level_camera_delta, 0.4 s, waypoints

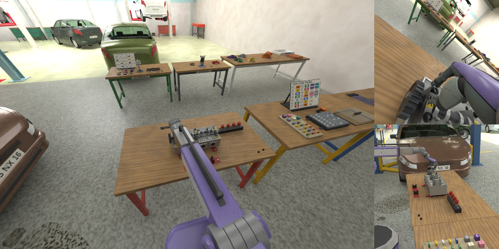R -106 718 709, 1 100 1, -12 -1 99, 19, tips 17 32 122, 25 63 123, 10 68 123, -8 29 68, -18 31 59. Base. Camera 905, 0 67 75, 100 0 0

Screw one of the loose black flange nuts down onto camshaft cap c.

R500500500499427500503t498498500i499503500m497499500r500502507l500500506 B500500500
